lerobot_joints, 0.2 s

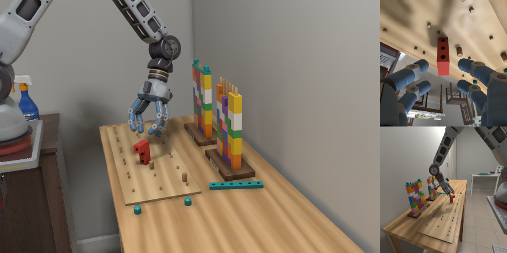R joints -2 33 115 -23 57 64, 671 -71 953, -35 -35 -87, 71 -71 0, 42, tips 19 -29 147, 18 29 147, -18 29 147, -18 -29 147. Torso joints 453. Camera 498 -1220 1386, 24 91 -35, 96 -27 -4
{"j1.pos": -1.9, "j2.pos": 32.8, "j3.pos": 114.8, "j4.pos": -23.4, "j5.pos": 57.5, "j6.pos": 64.0, "grip.pos": 33, "thumb_x.pos": 18.6, "thumb_y.pos": -29.0, "thumb_z.pos": 146.6, "index_x.pos": 18.4, "index_y.pos": 28.7, "index_z.pos": 146.5, "middle_x.pos": -18.4, "middle_y.pos": 29.0, "middle_z.pos": 146.9, "ring_x.pos": -18.4, "ring_y.pos": -28.9, "ring_z.pos": 146.5, "t1.pos": 452.8}

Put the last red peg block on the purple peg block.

{"j1.pos": -2.0, "j2.pos": 33.2, "j3.pos": 115.3, "j4.pos": -24.4, "j5.pos": 56.7, "j6.pos": 65.3, "grip.pos": 30, "thumb_x.pos": 18.6, "thumb_y.pos": -26.0, "thumb_z.pos": 146.6, "index_x.pos": 18.4, "index_y.pos": 25.7, "index_z.pos": 146.5, "middle_x.pos": -18.4, "middle_y.pos": 25.9, "middle_z.pos": 146.9, "ring_x.pos": -18.4, "ring_y.pos": -25.9, "ring_z.pos": 146.5, "t1.pos": 452.8}
